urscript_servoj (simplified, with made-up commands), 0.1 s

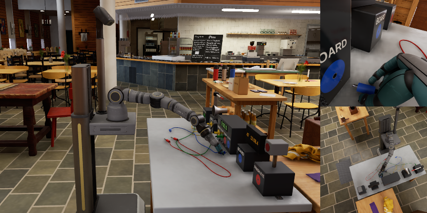R joints 8 91 -71 45 74 27 53, 646 -389 12, 57 0 -82, 0 -100 0, 12, tips 13 22 104, 13 57 105, 5 36 62. Torso joints 524. Base. Camera 216 -1753 588, 7 97 -23, 100 -6 2
servoj([0.1389, 1.5939, -1.2364, 0.7808, 1.2960, 0.4682, 0.9248])
rq_move(216)
set_thumb([0.013, 0.022, 0.104])
set_index([0.013, 0.057, 0.105])
set_middle([0.005, 0.036, 0.062])
set_torso([0.524])
set_base([0.000, 0.000, 0.0000])

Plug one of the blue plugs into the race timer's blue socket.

servoj([0.1398, 1.5967, -1.2386, 0.7776, 1.2942, 0.4676, 0.9294])
rq_move(233)
set_thumb([0.012, 0.026, 0.104])
set_index([0.012, 0.053, 0.105])
set_middle([0.005, 0.037, 0.062])
set_base([0.000, 0.000, 0.0001])
